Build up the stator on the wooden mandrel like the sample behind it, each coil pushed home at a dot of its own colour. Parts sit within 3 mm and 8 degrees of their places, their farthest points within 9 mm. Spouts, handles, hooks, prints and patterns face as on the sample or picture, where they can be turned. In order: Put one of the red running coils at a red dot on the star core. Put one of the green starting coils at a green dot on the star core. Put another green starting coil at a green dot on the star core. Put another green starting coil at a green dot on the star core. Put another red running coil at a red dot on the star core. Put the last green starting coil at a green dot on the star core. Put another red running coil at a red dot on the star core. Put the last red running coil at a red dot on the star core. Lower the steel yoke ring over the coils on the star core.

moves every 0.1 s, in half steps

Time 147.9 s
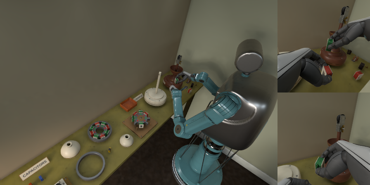C541 R599698526432573506492485599026t514525624i522566625m504566625e695708494 L597715508562564545558500419026t515475624i521435625m504434625e582702396

R502518496500512500500e501500498 L413470445500496500500
R500510500501506498500 L412470447500496500500
R502504501 L414470447500496500500
L415468446500494500500
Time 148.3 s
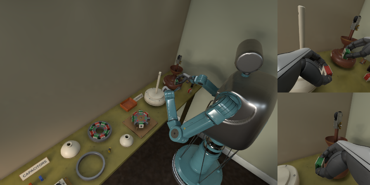C541 R599701526432573510498484599026t514525624i522566625m504566625e695708493 L579708497561564547561500421026t515475624i521435625m504434625e572697384

L416468446500494500500
L425472452
L436478461500496500500
L454484471
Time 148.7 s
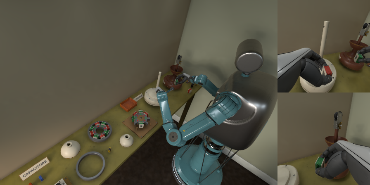C541 R599701526432573510498484599026t514525624i522566625m504566625e695708493 L563702486559564549564500423026t515475624i521435625m504434625e565690375

Rt504524493 L469490480
L484494491
hold
hold
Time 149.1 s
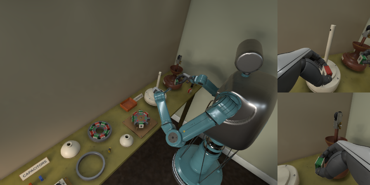C541 R599701526432573510498484599026t515525624i522566625m504565625e695708493 L559701484559564549564500423026t515475624i521435625m504434625e564688373

B500501500
B499505500
B498513500
B496523500
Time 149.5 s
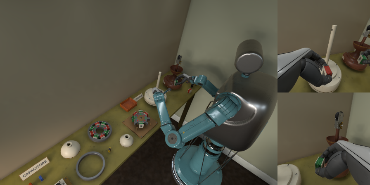C541 R597701523432573510498485599026t515525624i522566625m504565625e694708491 L557701481559564549564500423026t515475624i521435625m504434625e562688371

B494533500
B492541499
B490548499
B489554500
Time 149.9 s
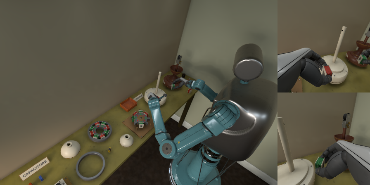C541 R587701506432573510498485599026t515525624i522566625m504565625e685708476 L547701464559564549564500423026t515475624i521435625m504434625e553688356

B489559500
B489563499
B488565499
Lt504476493 B487566500
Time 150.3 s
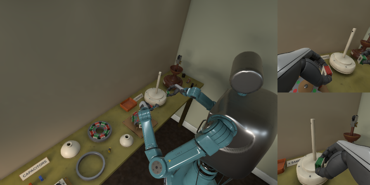C541 R571701482433573510498484599026t515525624i522566625m504565625e670708452 L531701440559564549564500423026t515475624i521435625m504434625e538688332

B487565500
B488563499
B489560499
B490555500
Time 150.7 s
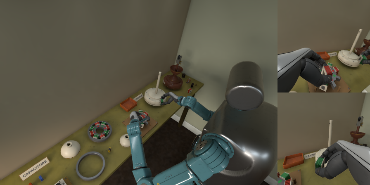C541 R556701458433573511498484599026t515525624i522566625m504565625e654708428 L516701416559564549564500423025t516475624i521435625m504434625e522688308

L500500500 B491549500
Rt505524493i498483495 B492541500
B493533499
B495525499
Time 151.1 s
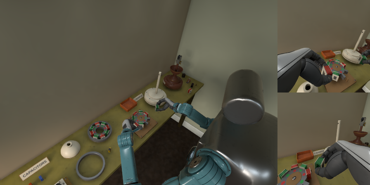C541 R547701443433573511499484599025t517525624i520566626m504565625e644708411 L507701401559564549564500423025t516475624i521435625m504434625e512688292

B497516500
Rt502525492 B499507500
hold
hold
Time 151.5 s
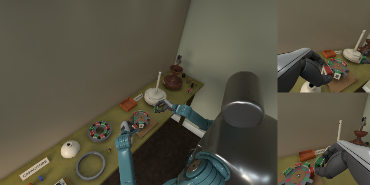C541 R546701441433573511499484599025t517525624i520566626m504564625e642708408 L505701399559564549564500423025t516475624i521435625m504434625e510688288

hold
hold
hold
Rt501524492
hold
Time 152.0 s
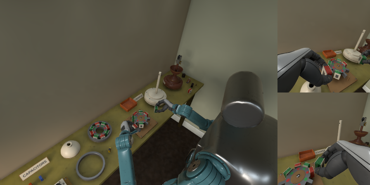C541 R546701441433573511499484599025t517525624i520566626m504565625e642708408 L505701399559564549564500423025t516475624i521435625m504434625e510688288

hold
R500512500
R502526501
R501544503
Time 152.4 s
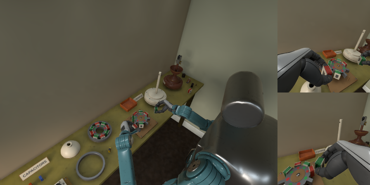C541 R546704441433573511499484599025t516525624i520566626m504565625e643708407 L505701399559564549564500423025t516475624i521435625m504434625e510688288

R501556503
R501564503
R502562501t501524493e524500491 Lt502476492m500507498
R500550500e517500496
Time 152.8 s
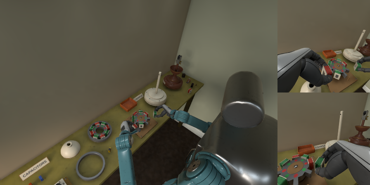C541 R546716441433573511499484599025t516525624i520566626m504565625e648709404 L505701399559564549564500423025t516475624i521435625m504434625e510688288

R500534500499500502500
R500516500
hold
hold
R500500500
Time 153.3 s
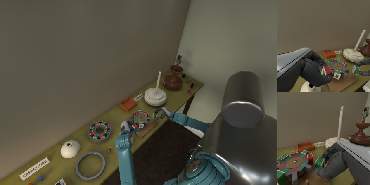C541 R546721441432573510499485599025t515525624i520565626m504565625e650709404 L505701399559564549564500423025t515474624i521435626m504434625e510688288

hold
R496508498
R493516497
R488524497499498502500
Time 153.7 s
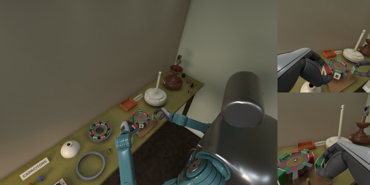C541 R545723441432573510499485599025t515525624i520565626m504565625e649709403 L505701399559564549564500423025t515474624i521435626m504434625e510688288

R484526497
R482522497
R482512497500498500500
R481506498e486498512
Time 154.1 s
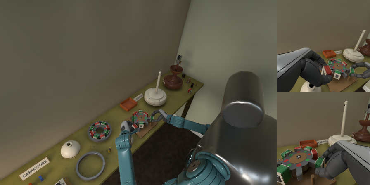C541 R541727440431572509497485599025t515525624i520565626m504565625e647709402 L505701399559564549564500423025t515474624i521435626m504434625e510688288

R478502499e483496519
R477498499e479496519
R474502500e475496518
R473502501e475496518
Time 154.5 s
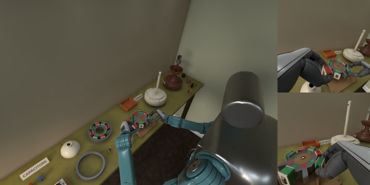C541 R536727440431572509497485599025t514524624i520565626m504565625e643708406 L505701399559564549564500423025t515474624i521435626m504434625e510688288

R473502501e476496516
R478502501e480494515
R482502501e485494515
Re487496510
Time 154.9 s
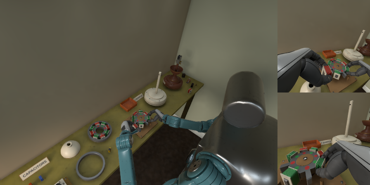C541 R534727440432573509498485599025t513524624i520565625m504564625e640707409 L506701399559564549564500423025t515474624i521435626m504434625e510688288

hold
hold
L496510509
L494520519498496499500
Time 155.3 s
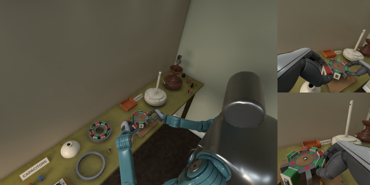C541 R534727440432573509498485599025t513524624i519565625m504564625e640707410 L505702400559564549564500423025t515474624i521435626m504434625e510688289

L491534531499494497500
L488544543499492497500
L485556555499490497500
L486564562496488498500
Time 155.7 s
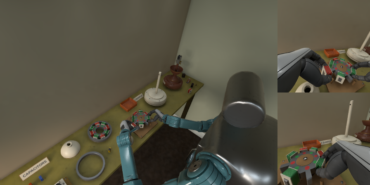C541 R534727440432573509498485599025t513524624i519564625m504564625e640707410 L503712410557564552568498427025t515474624i521435626m504434625e512692297

L486562557496490498500
L487552549498490499500
L489538535498492499500
L494528524498494499500
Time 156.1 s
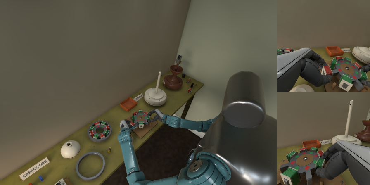C541 R534727440432573509498485599025t513524624i519564625m504564625e640707410 L502721419554564554573496431025t515474624i521435626m504434625e516695307

L494514513
hold
hold
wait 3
L493504501
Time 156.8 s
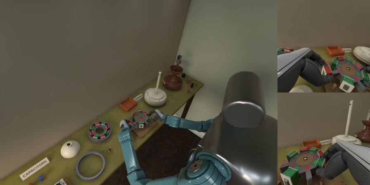C541 R534727440432573509498485599025t513524624i519564625m504564625e640707410 L501722420554564554573496432025t515474624i521435626m504434625e517695309

hold
hold
hold
Rt502513497i501492498m500497499 L500508504
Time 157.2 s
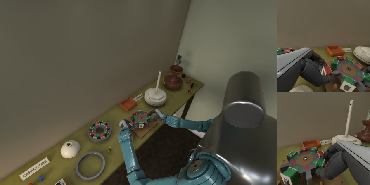C541 R534727440432573509498485599025t513524624i519565625m504564625e640707410 L501723420554564554573496432025t515474624i521435626m504434625e516695309

Rt499500500i500499500m500499500 L506514507500502500500
R487502501t500499500i500501500m500501500 L509518510
R491502500t500499500i500502500m500502500 L512518514
R496502498500500500500t501499500i500504500m500503500 L512512514
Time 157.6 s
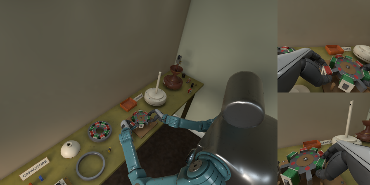C541 R534726440432572509498485599029t512521624i519564625m504565625e640707410 L503726422554564554573496431025t515474624i521435626m504434625e518696311

R501500498t501499500i500505501m500504500 L510506513m501509497
R507494499t502495500i501512501m500508501 L512500514
R516486503t502497500i502512500m500507500 L515500515
R524476504t502499500i502512500 L515500515
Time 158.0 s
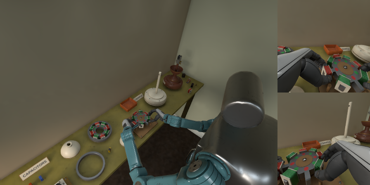C541 R536724440432572509498485599041t514517624i520574625m504573625e641707410 L506726425554564554573496432025t515475624i521435626m505434625e519696313

R530468506i503508500 L517500516
R536466513i501500500m500501500e529494519 L517500516
R542468523t501501500i500496500e535490526 L516500518
R544476530e537490525 L513500514
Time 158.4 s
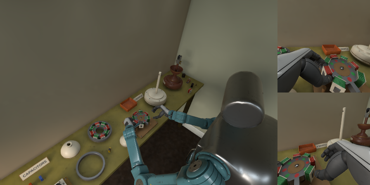C541 R544717443432572509498485599041t515519624i521576625m504574625e647706413 L508726428554565554573496432025t515475624i521435625m505435625e521697316

R540484533e536488522 L514500513
R531494529e531488520 L514502513502502501500
R524498526 Lm500507497
R513500514
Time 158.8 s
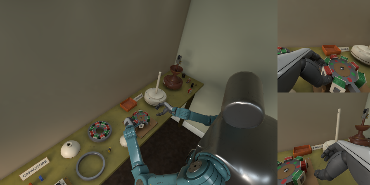C541 R550716449432572509498485599040t515519624i521575625m504574625e654704418 L508726428553565555573497432025t514476624i520436625m505435625e521697316

R506502507
R501502503
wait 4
R503502503
R502502505
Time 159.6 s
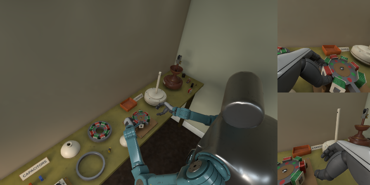C541 R550716449432572509498485599040t515519624i521575625m504574625e655704418 L508726428553565555573497432025t514476624i520436625m505435625e521697316

hold
hold
hold
R513500510500504500500 L513502510t501487497i500508498m500503499
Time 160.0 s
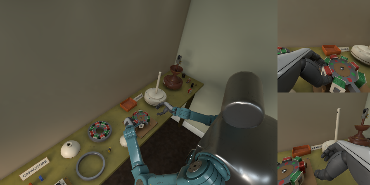C541 R550716449432572509498485599040t515519624i521575625m504574625e655703418 L508726428553565555573497432025t514476624i520436625m505435625e521697316

R525500517500508500500 Lt500501500i500501500m500501500
R542500529499512502500 L511502509i500499500m500499500
R556498542498516504500e544488504 L508502506t500501500i500498500m500498500
R573498553498520506500e554482506 L505502504t501501500i500496500m500497500
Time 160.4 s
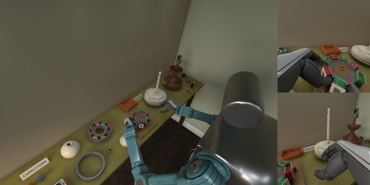C541 R560715457432571516508486599040t515519624i521575625m504574625e661702418 L508726428553565555573497432029t513479624i520436625m504434625e521697316

R583498560498522506500e559480504 L502500501500500500500t501502500i500495501m500497500
R587498561498524504500e558478501 L497496497t501505500i501488501m500493500
R586496563498524504500e555476500 L491490492t502505500i502487501
R587496561498524504500e553476499 L484478487t502505500i502486500m500495500
